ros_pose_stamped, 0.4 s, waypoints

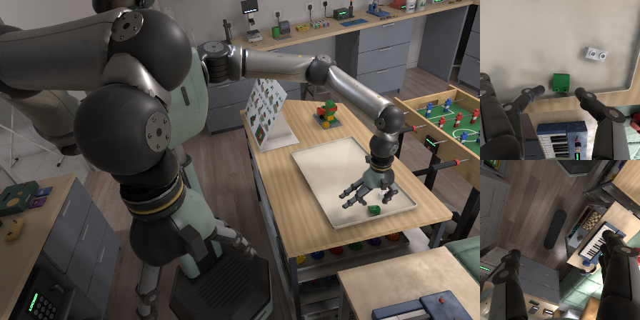R 632 -263 1284, 0 0 -100, 0 100 0, 126, tips 0 -75 145, 23 74 147, 0 74 147, -23 74 147. L 587 394 851, -1 -1 -100, 72 70 -1, 48, tips 0 34 145, 23 -103 129, 0 -32 146, -23 -103 129. Base. Camera 870 -324 1631, -65 47 -60, 68 71 -17
right_pose: {position: {x: 0.6324, y: -0.2634, z: 1.2841}, orientation: {x: 0.000, y: 1.000, z: 0.000, w: 0.001}}
right_gripper: {position: 0.1261}
right_thumb: {thumb_x: 0.0000, thumb_y: -0.0753, thumb_z: 0.1451}
right_index: {index_x: 0.0230, index_y: 0.0736, index_z: 0.1467}
right_middle: {middle_x: 0.0000, middle_y: 0.0736, middle_z: 0.1467}
right_ring: {ring_x: -0.0230, ring_y: 0.0736, ring_z: 0.1467}
left_pose: {position: {x: 0.5875, y: 0.3936, z: 0.8515}, orientation: {x: -0.390, y: -0.921, z: 0.005, w: 0.001}}
left_gripper: {position: 0.0484}
left_thumb: {thumb_x: 0.0000, thumb_y: 0.0336, thumb_z: 0.1451}
left_index: {index_x: 0.0230, index_y: -0.1026, index_z: 0.1291}
left_middle: {middle_x: 0.0000, middle_y: -0.0324, middle_z: 0.1465}
left_ring: {ring_x: -0.0230, ring_y: -0.1025, ring_z: 0.1293}
base: {forward: 0.0000, left: 0.0000, turn_left: 0.000}

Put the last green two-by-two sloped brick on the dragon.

right_pose: {position: {x: 0.6319, y: -0.2629, z: 1.2845}, orientation: {x: 0.000, y: 1.000, z: 0.000, w: 0.001}}
left_pose: {position: {x: 0.5874, y: 0.3947, z: 0.8475}, orientation: {x: -0.388, y: -0.922, z: 0.004, w: -0.001}}
left_gripper: {position: 0.0481}
left_thumb: {thumb_x: 0.0000, thumb_y: 0.0327, thumb_z: 0.1451}
left_index: {index_x: 0.0230, index_y: -0.1021, index_z: 0.1296}
left_middle: {middle_x: 0.0000, middle_y: -0.0315, middle_z: 0.1465}
left_ring: {ring_x: -0.0230, ring_y: -0.1021, ring_z: 0.1298}
